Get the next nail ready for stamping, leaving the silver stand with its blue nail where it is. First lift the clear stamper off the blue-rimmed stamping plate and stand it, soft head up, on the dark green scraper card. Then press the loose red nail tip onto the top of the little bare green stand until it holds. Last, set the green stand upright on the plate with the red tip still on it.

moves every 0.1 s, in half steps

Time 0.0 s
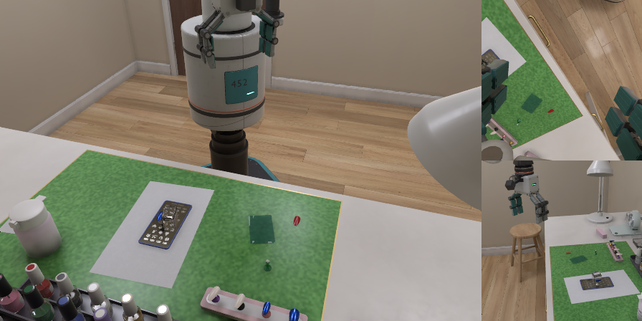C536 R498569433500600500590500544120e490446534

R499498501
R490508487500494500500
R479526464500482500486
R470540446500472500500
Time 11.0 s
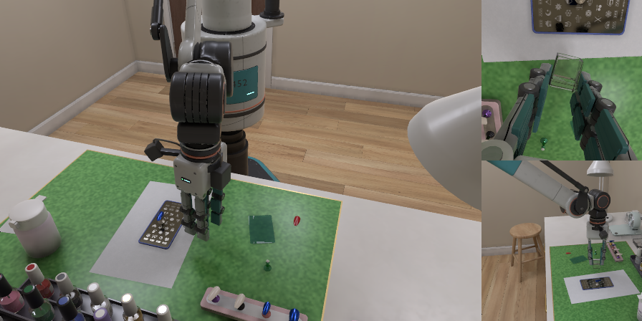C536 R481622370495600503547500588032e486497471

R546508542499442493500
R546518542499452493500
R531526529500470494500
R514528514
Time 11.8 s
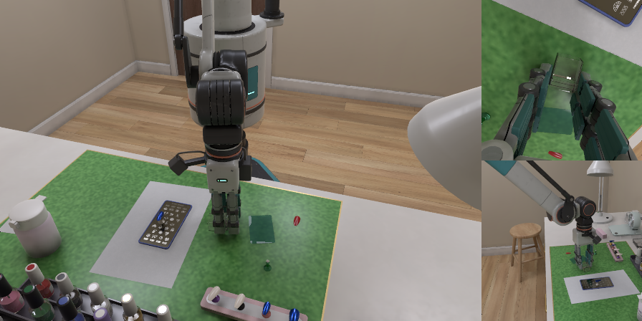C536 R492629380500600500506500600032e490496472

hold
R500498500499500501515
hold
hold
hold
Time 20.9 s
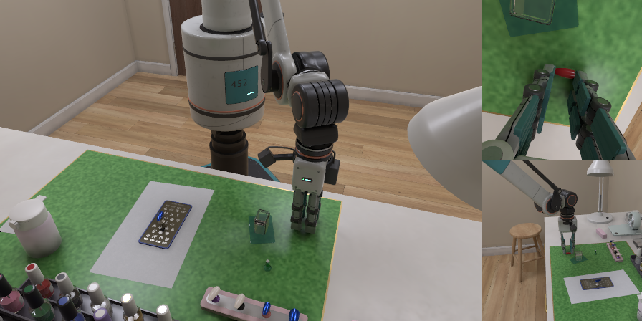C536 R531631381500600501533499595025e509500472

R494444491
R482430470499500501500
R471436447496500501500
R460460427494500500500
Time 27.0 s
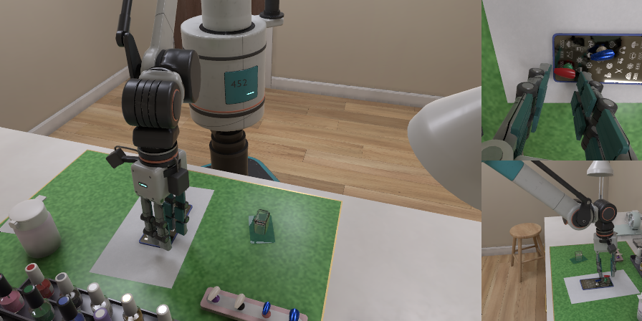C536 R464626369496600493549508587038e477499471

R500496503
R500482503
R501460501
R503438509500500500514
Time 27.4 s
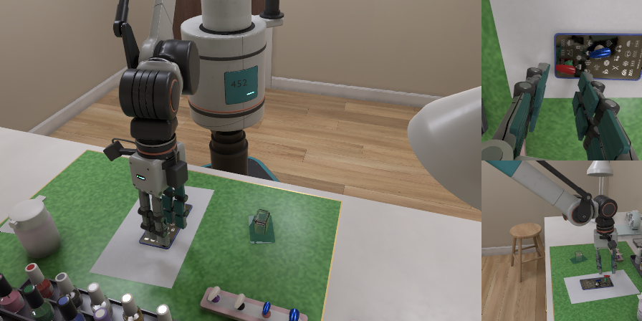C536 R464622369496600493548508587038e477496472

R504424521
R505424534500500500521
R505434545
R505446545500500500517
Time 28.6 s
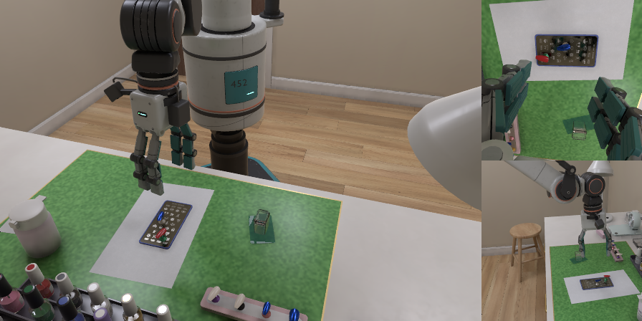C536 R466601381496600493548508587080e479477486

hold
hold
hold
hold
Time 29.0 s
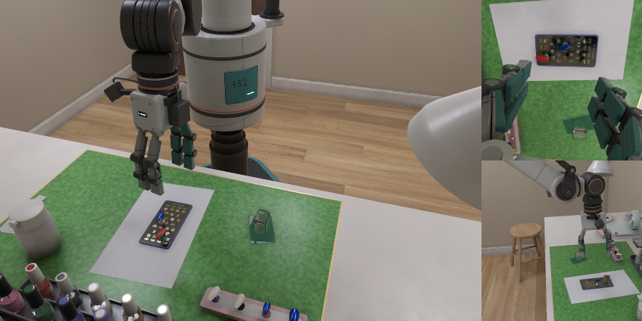C536 R466601381496600493548508587080e479477486

done
